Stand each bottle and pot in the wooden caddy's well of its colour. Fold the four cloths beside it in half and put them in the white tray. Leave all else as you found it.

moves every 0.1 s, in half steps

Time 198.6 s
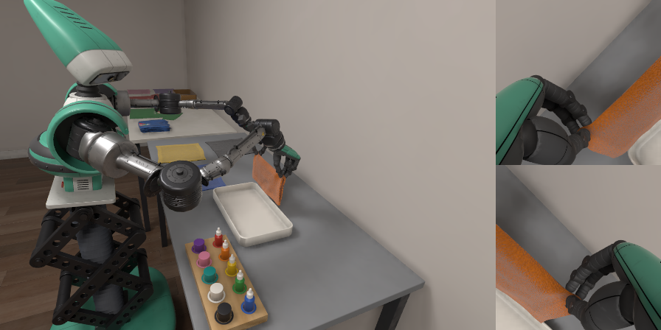C525 R535607467500600501581500558001t517542622i524559625m507558625r490543556l478542551e463579389 L514609517500600500402500480000t517456622i525441625m506443624r490457556l478458551e415570553

R508508437e481490461 L506508436
R506512449 L501512448
R501514460 L499514462
R499510475 L499512475
R498506485 L498508485
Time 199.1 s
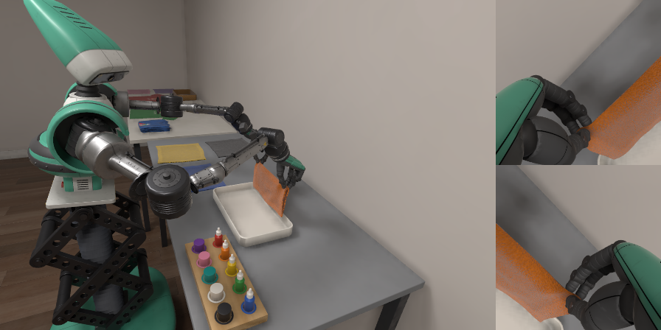C525 R537610454500600500581500559001t517542622i524559625m507558625r490543556l478542551e459578381 L515612504500600500402500480000t517456622i525441625m506443624r490457556l478458551e418570545

R500502494
hold
R500500500 L500498500
hold
hold
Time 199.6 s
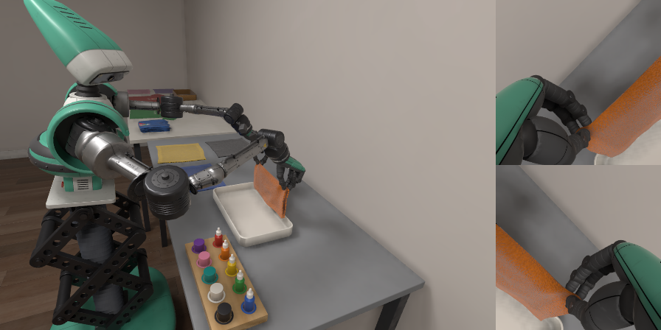C525 R537610454500600500581500559001t517542622i524559625m507558625r490543556l478542551e459578380 L515612503500600500402500480000t517456622i525441625m506443624r490457556l478458551e419571544

hold
hold
hold
hold
hold
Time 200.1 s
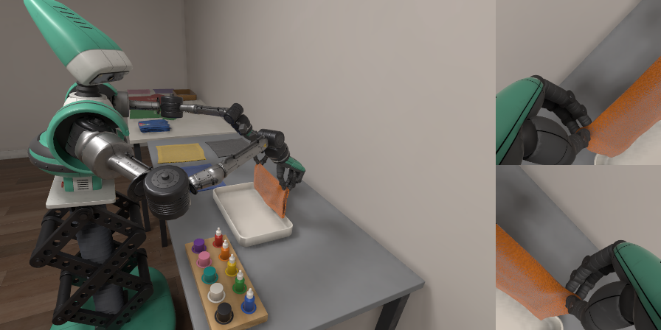C525 R537610454500600500581500559001t517542622i524559625m507558625r490543556l478542551e459578380 L515612503500600500402500480000t517456622i525441625m506443624r490457556l478458551e419571544

hold
hold
hold
hold
hold
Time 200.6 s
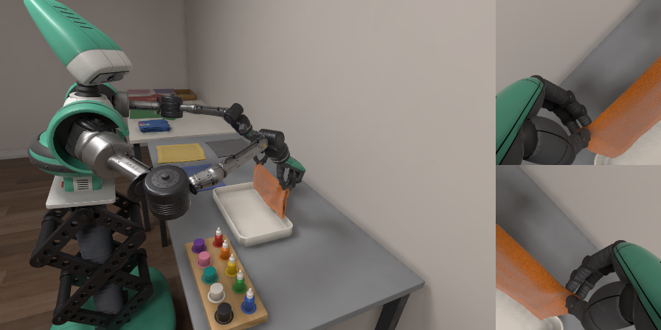C525 R537610454500600500581500559001t517542622i524559625m507558625r490543556l478542551e459578380 L515612503500600500402500480000t517456622i525441625m506443624r490457556l478458551e419571544

hold
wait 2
R499502499 L500504500
R499508499 L500510500
R499518499 L499518499
R497524497 L497524497
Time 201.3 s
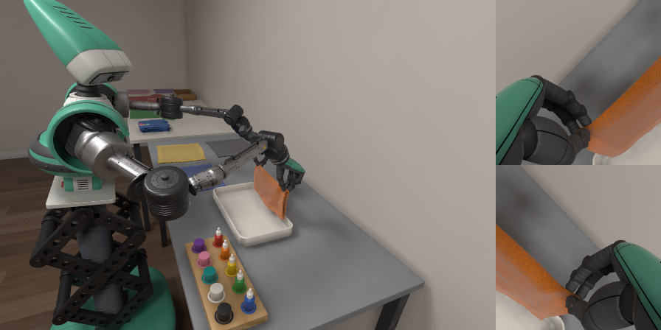C525 R537612453500600500581500559001t517542622i524559625m507558625r490543556l478542551e458578380 L515614503500600500402500480000t517456622i525441625m506443624r490457556l478458551e418572544

R494528495 L493526496
R491526495501500499500 L488524495500500497500
R484524494 L484524494
R480520493501500496500 L481522494501500499500e494508513
R478518488501500496500 L478520491503500497500e492506515
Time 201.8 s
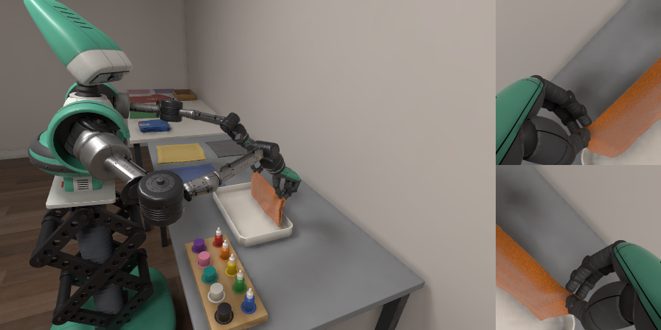C525 R534619452501600500581499559001t517542622i524559625m507558625r490543556l478542551e455579376 L512621502501600501402501480000t517456622i525441625m506443624r490457556l478458551e417575546

R475518489503500497500 L475518489501500496500e494506516
R475520489503500497500 L475518489500500497500
R475520489501500496500 L475520489501500496500
R475518489501500496500 L474520490
R474520487503500497500 L474520490503500497500
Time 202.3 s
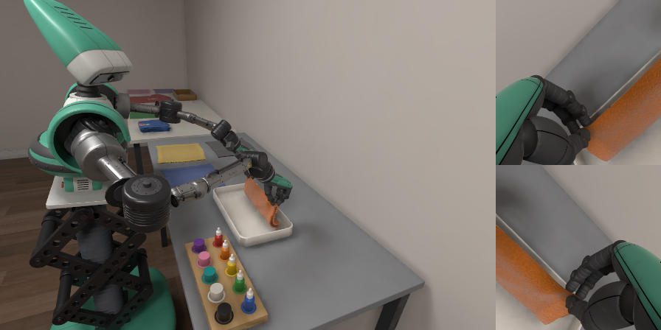C525 R528624449505600502581495558001t517542622i524559625m507558625r490543556l478542551e450578369 L505626499505600502402505480000t517456622i525441625m506443625r490457556l478458551e415578550

R474520487503500497500 L474520490503500497500
R474522487501500496500 L475522489501500496500
R475522489501500496500 L475522489501500496500
R477520490501498496500 L475520489501500496500
R477520490503498497500 L475520489503500497500
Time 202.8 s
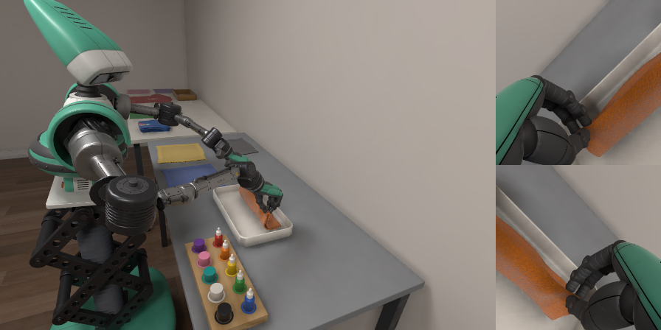C525 R521630446509600504580491559001t517543622i524559625m507558625r490543556l478542551e445575364 L499632496509600504403510480000t517456622i525441625m506443625r490457556l478458551e413582553

R477520490503500497500 L477520490503500497500
R477520490 L478520491
R478520488500500497500 L478520491500500497500
R480518490501500496500 L478520491500500497500
R478518491 L478520491501500496500e497506503
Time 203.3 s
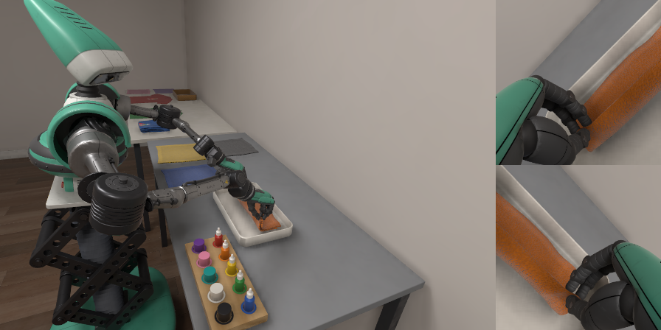C525 R516635443512599505580487559001t517543622i524559625m507558625r490543556l478542551e440572360 L494638493512599505403513480000t517456622i525441625m506443625r490457556l478458551e411585554

R480518490503500497500 L480518490
R480520490 L481518491501500499500
R480520490500500497500 L478520491501500499500
R478520491500500497500 L480520493503500497500
R481516491 L481518494
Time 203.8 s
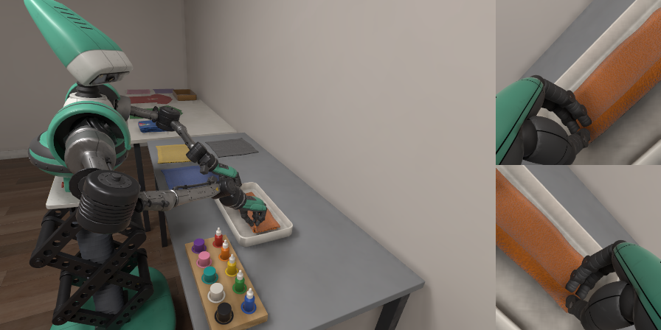C525 R510641441514599506580485558001t517543622i524559625m507558625r490543556l478542551e437570357 L488643491514599507403516480000t517456622i525441625m506443625r490457556l478458551e410587554

R485514492501500499500 L484514494500500497500
R488512495501500499500 L488510495
R493506496 L493508496
R497502497
hold
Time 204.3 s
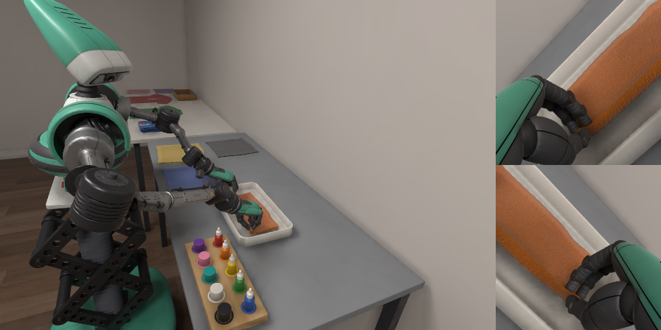C525 R508643439515599507580484558001t517543622i524559625m507558625r490543556l478542551e436568357 L486646489516599507403517480000t517456622i525441625m506443625r490457556l478458551e410589554

hold
hold
Rt501518492i498489496m498489495r500500501 Lt501484493i497511497m499510495r500500501
Rt499505498i498497499m499497498r500499504l500499501 Lt499497498i498503499m500503498r500500503l501501503
Rt498490501i499505500m500505500r500498508l501498506 Lt498511502i499495500m500494500r500502508l501502507
Rt498485502i500507501m500509501r500499506l500498505 Lt498517503i500493501m500491501r500501506l500501505
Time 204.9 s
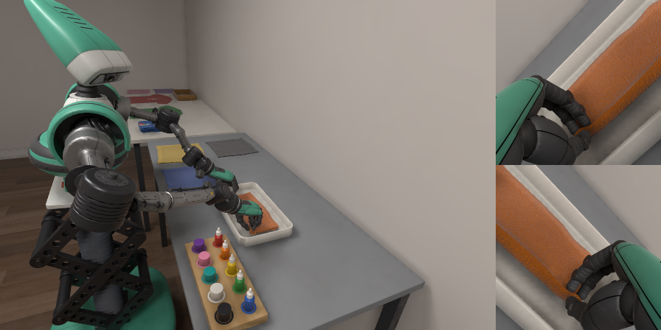C525 R508643439515599507580484558008t516538623i523561625m506560624r490541562l479540555e436568357 L486645489516599507403517480006t516461622i523439625m506440624r490459562l479460556e410589554

Rt498483502i501507501m500509501l500499503 Lt498518503i500492501m500490501l500501502
Rt499491501m500505500r500500502l500500502 Lt499509501i500496500m500495500r500500502l500500502
Rt500498501i500501500m500501500r500500502 Lm500499500
Rt500501500 Lt500499500r500500502l500500502
Rr500499501l500500502 Lr500500502
Rr500499501 Lr500501501
Lr500501501
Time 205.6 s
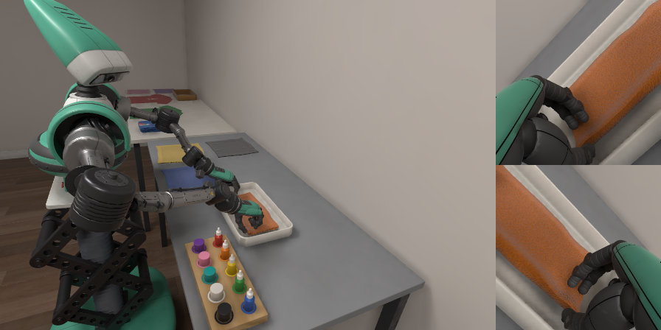C525 R508643439515599507580484558024t515527624i524567626m506567625r490540566l479539560e436568357 L486645489516599507403517480024t515473624i523433625m506434625r490460566l478460559e410589554

Rl501500501
hold
hold
hold
R500500503
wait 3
R500492500 L499492501
R500484500 L500484500
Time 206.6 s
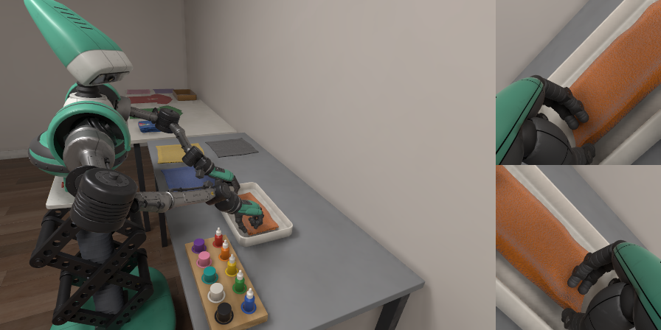C525 R508643440515599507580484558024t515527624i524567626m506567625r490540566l479539560e436569357 L486645489516599507403517480024t515473624i523433625m506434625r490460566l478460559e410589554

R500472500 L500472500
R500462503499500501500 L500464500500500503500
R500456503 L501458501e504474504
R500456503499500504500 L500454503500500503500
R496458510 L495456509499500504500
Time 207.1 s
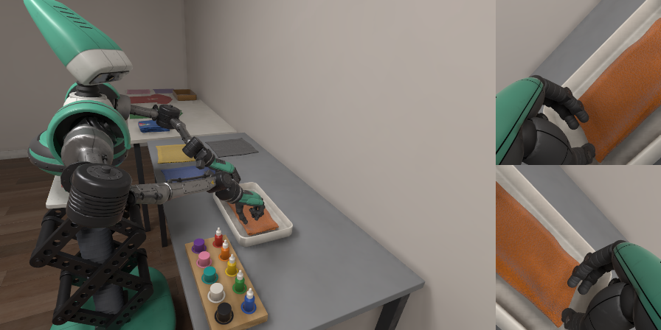C525 R508633440514599506580485558024t515527624i524567626m506567625r490540566l479539560e435565356 L486635490514599507403515480024t515473624i523433625m506434625r490460566l478460559e411584555

R488462522499500504500t500498500i500501500m500502500 L490462518t500502500i500499500m500498500
R478468539497500506500 L478470537497500506500
R466476556496500507500t500497500i500503500m500503500 L465478557496500507500t500503500i500498500m500497500
R456482570496500507500 L457484572496500507500i500498500e454486566
R452486578496500507500t500498500i500503500m500502500 L452488578498500509500t500502500i500497500m500498500e446482570
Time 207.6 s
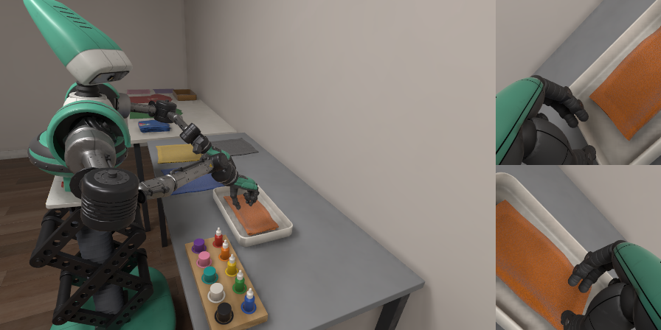C525 R501626451508600504581491558030t515525624i524569626m506569625r490540566l479539560e439570359 L479628501509599504403510480030t515475625i523431625m506431625r490460566l478460559e403581566

R449488581496500507500t500498500m500502500 L449488581496500510500t500502500m500498500e437484567
R449488581498500509500t500497500i500502500m500502500e550546550 L449488581496500510500t500502500i500498500m500498500e430486563
R449488581498500509500i500502500m500502500e551544557 L448490579498500509500t500503500i500497500m500497500e425486559
R448492579496500507500m500502500e552544565 L446492578498500509500i500498500m500498500e422486554
R443496578 L445498577e416488549
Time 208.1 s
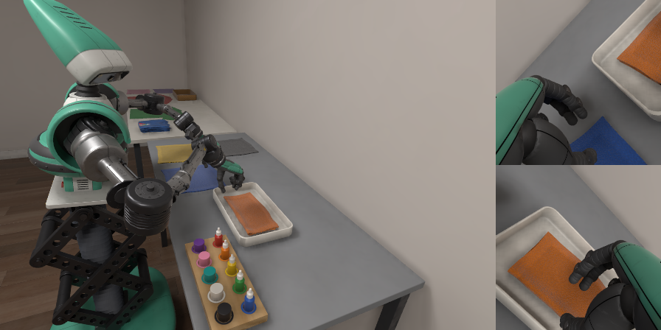C525 R486624472501600501581499558036t514522624i524572626m506573625r490540566l479539560e452582373 L464625521502600501402502479036t514479624i523427625m506427625r490460566l478460559e384577582

R442498577499498501500 L443502575499500504500
R439504574 L439504574
R438508573 L438508573
R438508573 L437510570
R438508573 L437510570499498501500
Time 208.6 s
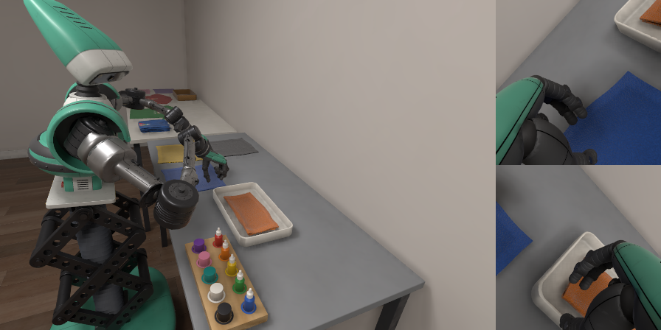C525 R470625492500600500581500559037t514521624i524573626m506573625r490540566l479539560e460594393 L448627541501600500402501479037t514479624i523427625m506427625r490460566l478460559e358574591

R438510573e518528588 L438510573
R439510571500498500500 L439508571
R444508565 L444508563
R451506555t501499500i500501500 L452506554
R465504539 L467506537
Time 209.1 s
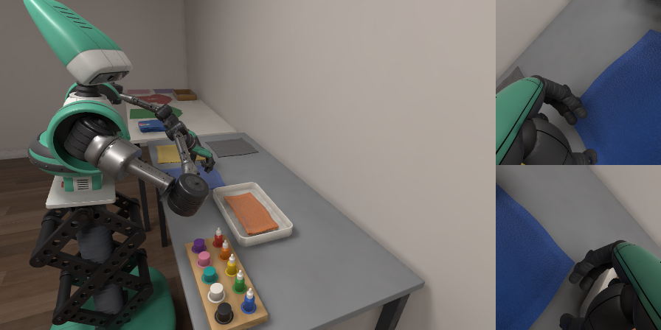C525 R454627509500600500580500560037t515521624i524573626m506573625r490540566l479539560e462600416 L432629558500600500402500479037t514479624i523427625m506427625r490460566l478460559e331569590

R479502524 L479504524
L491502510
R499500501
hold
hold
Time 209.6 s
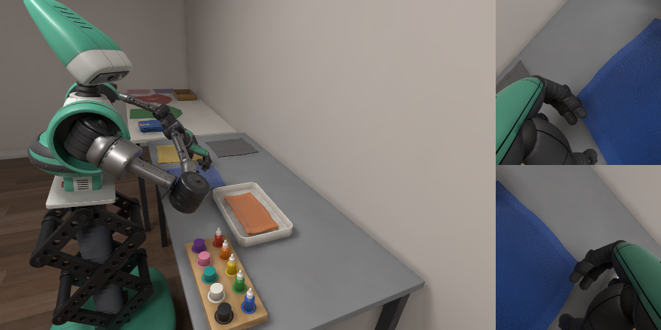C525 R452628512500600500580500560038t515521624i524573626m506573625r490540566l479539560e462601420 L429630561500600500402500479037t514479624i523427625m506427625r490460566l478460559e327567588

R500510500 L501508501
R500522500 L503520503
R503536500 L504534504
R506544500 L506542505
R507548498e495508488 L509546505
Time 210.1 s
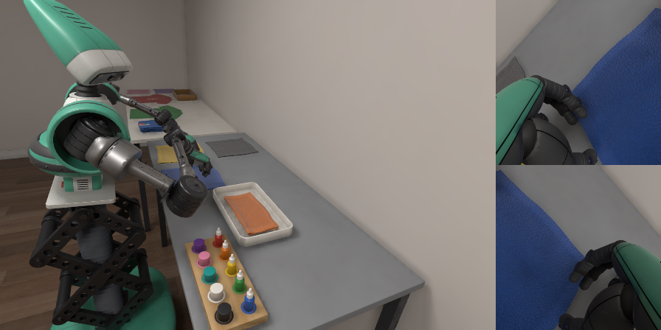C525 R452636512500600500580500560038t515521624i524573626m506573625r490540566l479539560e460604418 L430638562500600500402500479037t514479624i523427625m506427625r490460566l478460559e329569589

R504546498 L507546504
R503540500 L504538504
R500532500 L501530501
R500526500500502500500 L500524500
R500524500 L499522499
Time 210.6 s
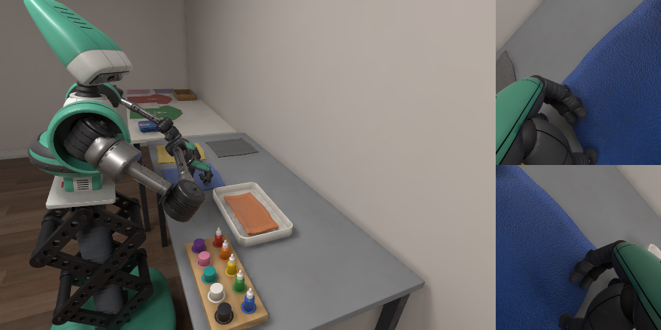C525 R453645513500600500581500559038t515521624i524573626m506573625r490540566l479539560e459606416 L431647563500600500402500479037t514479624i523427625m506427625r490460566l478460559e332572590

R500520500 L500518500
R500514500 L500514500
R499510499 L500510500
R499506499 L500508500
Li500499500
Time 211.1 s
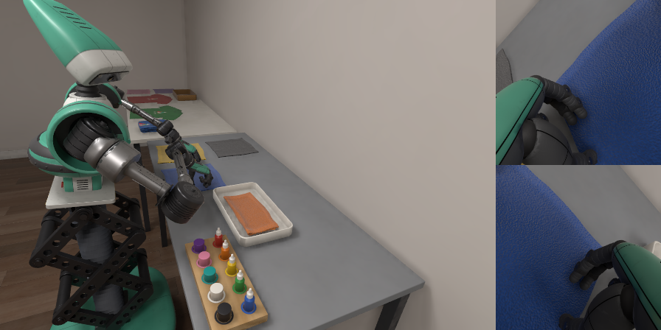C525 R453648513500600500581500559038t515521624i524574626m506573625r490540566l479539560e458607416 L431649563500600500402500479037t514480624i523428625m506427625r490460566l478460559e333573590

Lt501500500
Rt499499500
Li501499501
Rt500501500i500498499m500498500 Lt501498500i501501501m500501501
R500506500t500507499i499495499m500497499r500500499l500500499 Lt501493499i500502500m500503500r500500499
Rt501515497i499492499m500493498r500500497l500500497 Lt501485497i499505499m500507498r500500497l501500498
Rt502523494i499489498m500490497 Lt502482496i499507498m500508497
Rt502518495i499490498m500491498r500500497l501500497 Lt501489498i500506499m500506499r500500497l501500497
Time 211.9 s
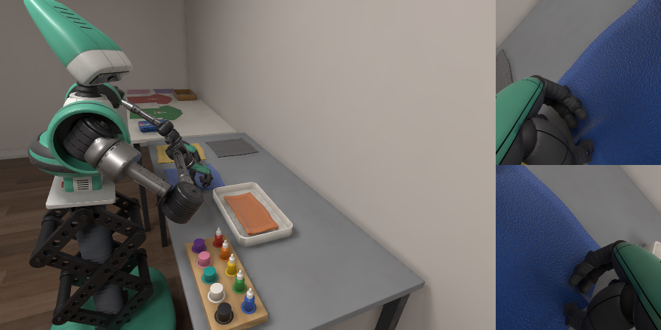C525 R453648513500600500581500559014t516538620i523567624m506566623r490540563l479539557e458607416 L431650563500600500402501479019t516466622i523430625m506434623r490460563l479460557e333573590

Rt500506499r500500497 Lt500498500i500504499m500502500r500500497
Rt499498502i500496500m500499501l500500498 Lt499503501i500503500m500500501r500500497l500500498
Rt499494503i500499500m500501501r500501500l500501500 Lt499504502r500500497l500500498
Rt499491503i500501501m500502502r500500502l500500502 Lt500502501i500503500r500499498
Rt499488503i500502501m500504502 Lt500497499i500506499m500503499l500499498
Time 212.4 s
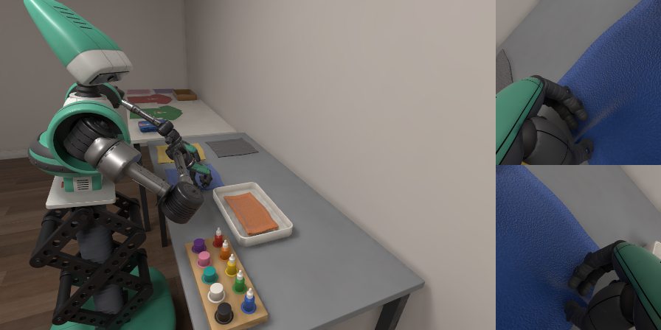C525 R453648513500600500581500559015t516535623i523565625m506564624r490540562l479540557e458607416 L431649563501600500402501479020t516467623i524431625m506434624r491460559l479460554e333573590

Rt499492502i501500501m500501502r500500504l500499504 Lt500494498i499507499m500504499r499499498
Rr500500502l500500502 Lt501488496i499510498m499507498
Rt500499501m500499501r500500502l500500502 Lt501485495i499511497m499508498r500499498l500499499
Rt500503500i500499500m500499500 Lt502484494i499513496m500508497l500499498
Rt501513497i499494499m500495498r500501499l500500498 Li499510497m500506498
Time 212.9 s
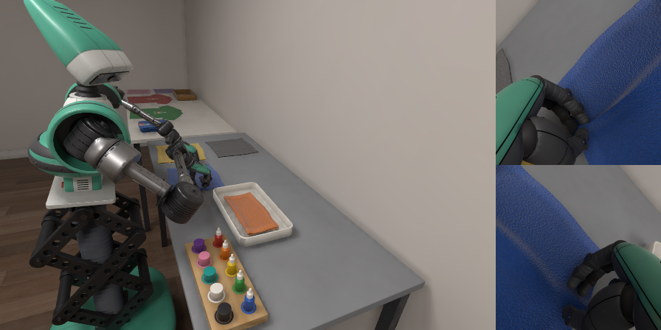C525 R453648513500600500581500559018t515531624i524565625m506564625r490540566l479539560e458607416 L431650563500600500402500479000t517455619i523439623m506442622r490458557l478458552e333573590

Rt502521493i499490497m500491496r500500497l501500497 Lt501493498i499507499r499499499
Rt502521492i499489496m499490496 Li499508499m500505499
Ri499490497m499492497r500500497l501501497 Lm500505499
Rt501514494i498491497m499492497r500500497 Lt500491497i499509497m500507498r500499499
Rt502516493i498490497m500491497l500500498 Li498509497
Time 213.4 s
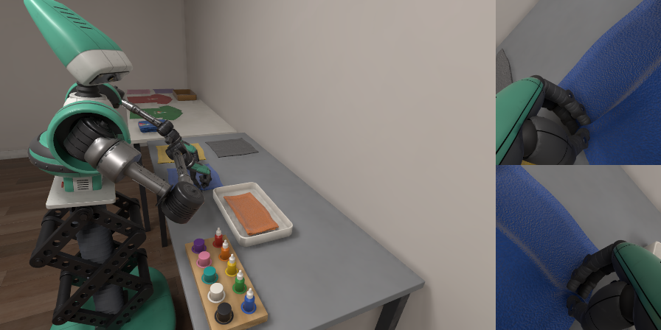C525 R453648513500600500581500559003t516542621i523560624m506559623r491540561l479540555e458607416 L431650563500600500402500479000t517455620i524440625m506443623r490457556l478458551e333573590

Rt502517492i498489496m500490496r499500497l500500498 Lt501487495i498511497m499508497
Rm500490496l500500498 Lt501485493i498512496m499509496
Rt502518492i499488496m499490496r500501497l500501498 Lt501484493i498513496m499510496
Rr500501498l500501498 Li498514495
Ri498488496m500489496 Lt501483492m500510495
Rr500501499l500501499
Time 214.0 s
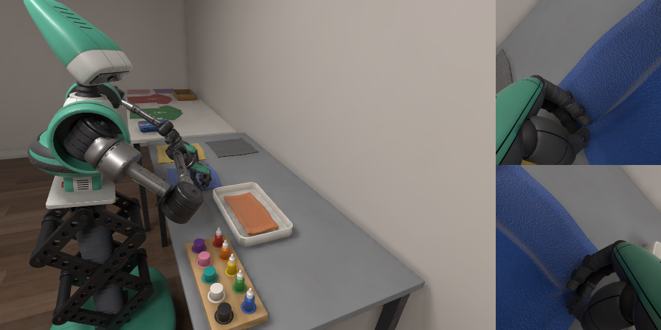C525 R453648513500600500581500559002t516542621i524560624m506559624r490541557l478541552e458607416 L431650563500600500402500479000t517455621i524440625m506445624r490457556l478458551e333573590

Ri498488496
Rt502519491i498487496m499489495r500501499
Rr499501499
Rt502520491r499502499
hold
Ri498487495m499489495
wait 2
R499498499 L499498499
R499490499 L497490500
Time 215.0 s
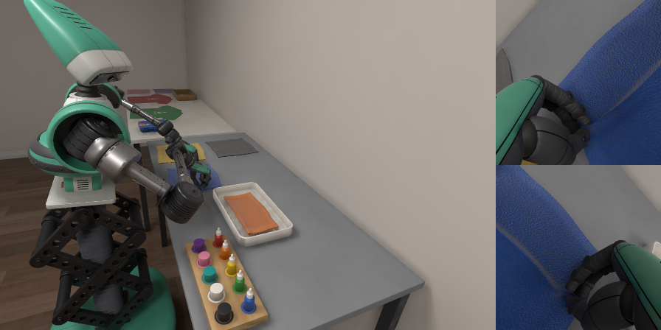C525 R453648513500600500581500559002t517542622i524559625m507558624r490543556l478542551e458607416 L431649563500600500402500479000t517455621i524440625m507445624r490457556l478458551e333573590

R500482500t501521491m498488495 L499482501500502500500
R500476500 L501476501t501482492i497514495m499510495
R501470501i497487495 L503470500
R504466501i497486495m499487494e510484507 L503466500
R507460501t502522490 L504460501t501482491i498515494m499511495
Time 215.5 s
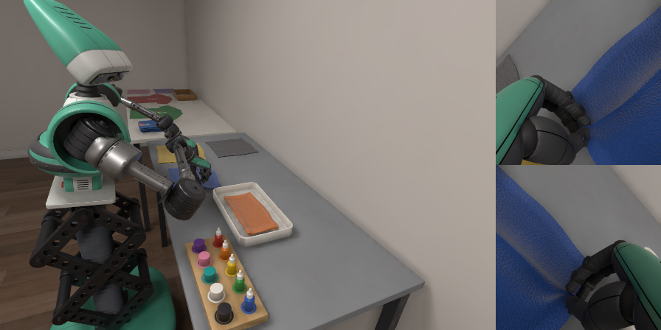C525 R454640513500600500581500559002t516542623i524559625m506557625r490543556l478542551e459605417 L431642563500600500402500479000t517455621i523440625m507444624r490457556l478458551e331571589

R507456501 L504456501
R507452501 L504454501
R507452501 L507452501t501481491
R510450501 L509450502
R511452499 L511450502
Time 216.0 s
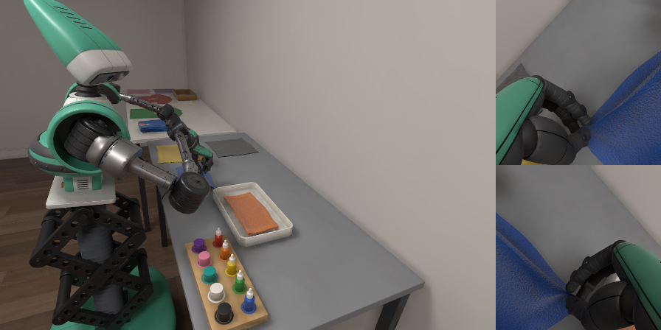C525 R456628513500600500581500559001t516542623i524559625m506557625r490543556l478542551e462601419 L433629563500600500402500479000t518455622i525441625m507445624r490457556l478458551e330569589

R513452501 L513450501i497515494
R517450502500502500500e513474509 L516452501
R520450502 L518450500
R521450500 L520452499
R520456499 L518456500e523490504
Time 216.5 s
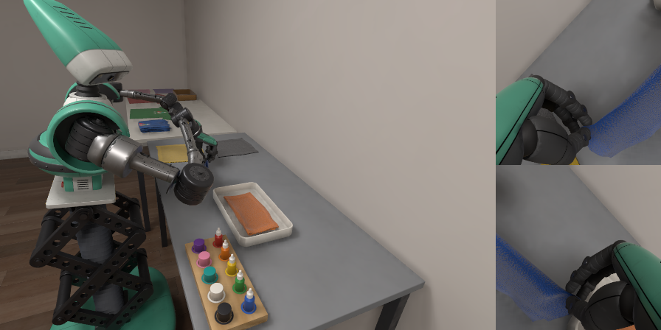C525 R460615514500600500581500558001t516542623i524559625m506557625r490543556l478542551e465595421 L438616563500600500402500479000t518455622i525441625m507445624r490457556l478458551e334567590

R517462499 L517462502501500501500
R511472499 L511470502
R506482500 L506482500
R503492500
L500498500
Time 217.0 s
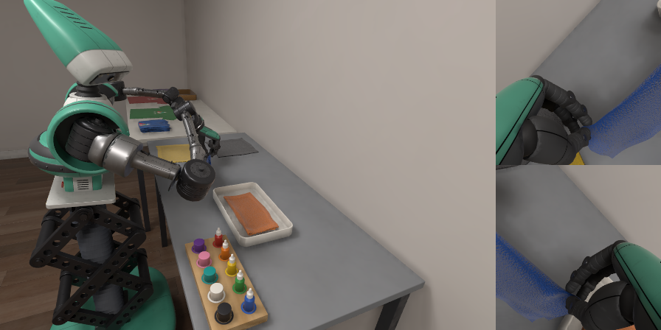C525 R463609514500600500581500558001t516542623i524559625m506557625r490543556l478542551e466592422 L440611564500600500402500479000t518455622i525441625m507445624r490457556l478458551e337566591

hold
hold
hold
hold
hold
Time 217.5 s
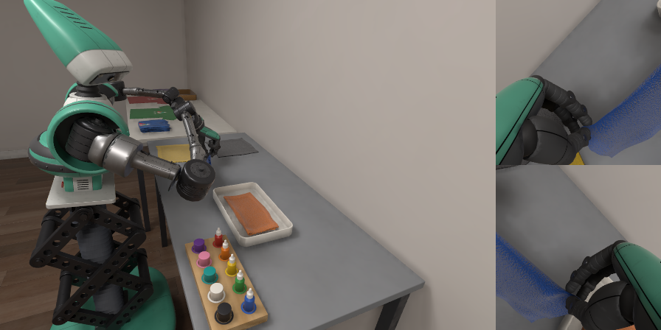C525 R463609514500600500581500558001t516542623i524559625m506557625r490543556l478542551e466593422 L440611564500600500402500479000t518455622i525441625m507445624r490457556l478458551e337566591

hold
hold
hold
hold
hold
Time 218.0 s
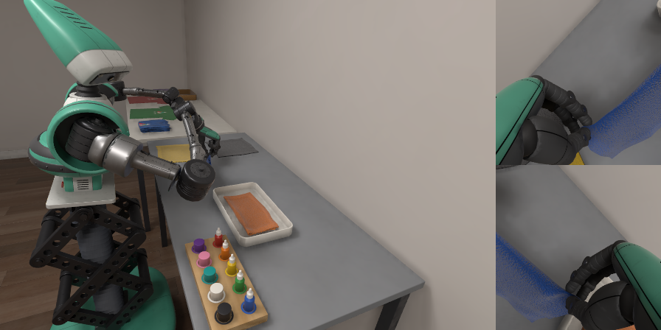C525 R463609514500600500581500558001t516542623i524559625m506557625r490543556l478542551e466593422 L440611564500600500402500479000t518455622i525441625m507445624r490457556l478458551e337566591

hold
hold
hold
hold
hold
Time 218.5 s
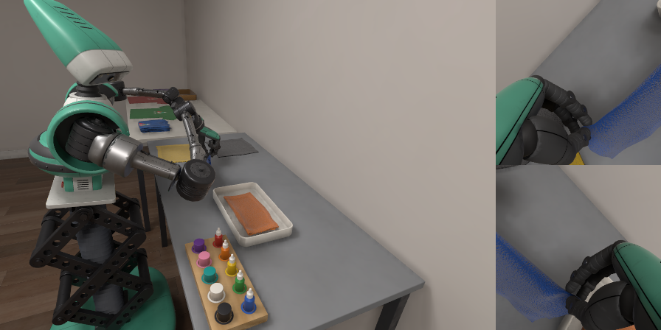C525 R463609514500600500581500558001t516542623i524559625m506557625r490543556l478542551e466593422 L440611564500600500402500479000t518455622i525441625m507445624r490457556l478458551e337566591

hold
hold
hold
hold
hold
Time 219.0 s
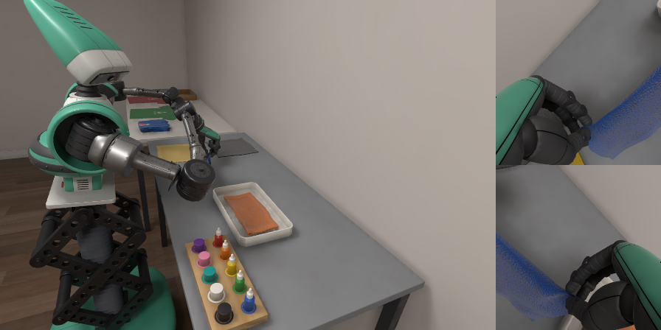C525 R463609514500600500581500558001t516542623i524559625m506557625r490543556l478542551e466593422 L440611564500600500402500479000t518455622i525441625m507445624r490457556l478458551e337566591

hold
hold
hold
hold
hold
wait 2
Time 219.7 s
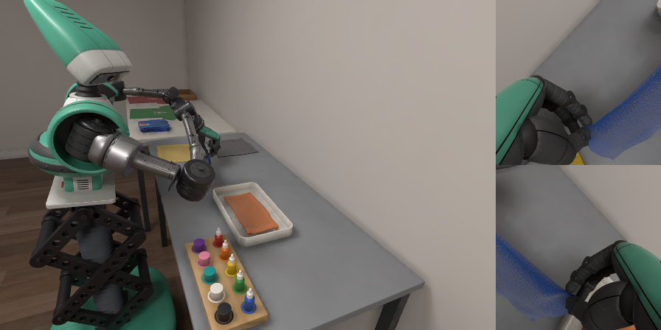C525 R463609514500600500581500558001t516542623i524559625m506557625r490543556l478542551e466593422 L440611564500600500402500479000t518455622i525441625m507445624r490457556l478458551e337566591

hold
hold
R508496494 L508498494
R518494486 L518496486
R534492474 L533492476
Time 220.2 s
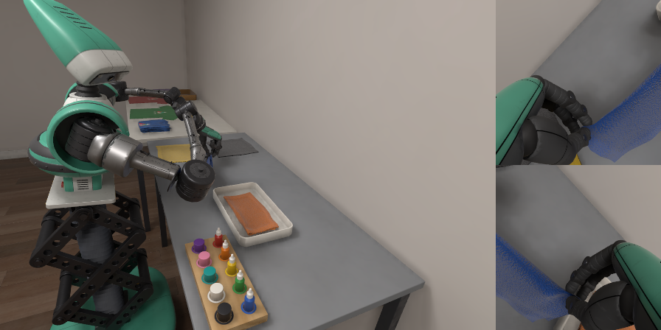C525 R465609512500600500581500559001t516542623i524559625m506557625r490543556l478542551e466592421 L443610562500600500402500479000t518455622i525441625m507445624r490457556l478458551e340566591

R548490465 L546488466
R556488459 L556486459
R558488456 L557486454
R558490453 L557488454
R558492453e495484445 L557490454e579496487
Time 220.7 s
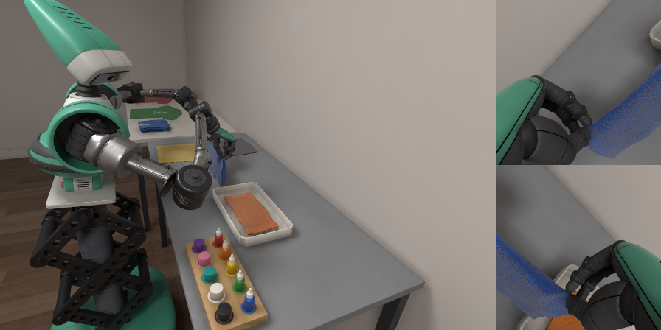C525 R480606501500600500581500559001t516542623i524559625m506557625r490543556l478542551e466590408 L458607551499600500402499479000t518455622i525441625m507445624r490457556l478458551e360568591

R558496450 L558494450e581496481
R561496447 L559498448e579498477
R562500446 L561500447
R562500446 L561498447
R562500446 L561498447
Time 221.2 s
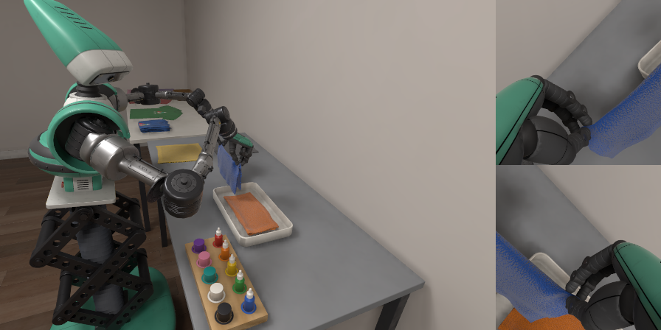C525 R497606487500600500581500559001t516542623i524559625m506557625r490543556l478542551e463587394 L475607537499600500402499479000t518455622i525441625m507445624r490457556l478458551e381567585

R562500446500500500500 L561500447
R562500446 L561500447
R561498447 L561500447e564494452
R561500447 L561498447m498511494e558492450
R561500447 L561498447e555494447
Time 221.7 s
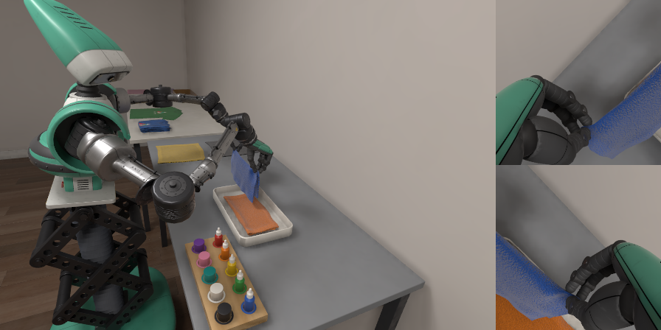C525 R514605473500600500581500559001t516542623i524559625m506557625r490543556l478542551e460584386 L491607523499600500402499479000t518455622i525441625m506445624r490457556l478458551e399567573

R559500446 L559500448
R559502446 L559502448
R558500450 L557500451
R551504455 L551504455
R544506459 L543508461
